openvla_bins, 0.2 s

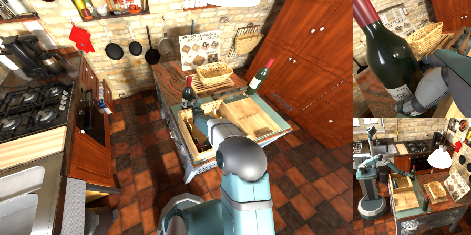R 74 -118 801, -62 -29 73, 73 -56 40, 71, tips 15 6 124, 21 91 125, 4 93 125. Base. Head 75 55. Camera 1642, 0 -57 -82

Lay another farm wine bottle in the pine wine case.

128 128 128 128 128 128 139 129 157 123 127 109 126 129 116 126 128 128 128 128 128
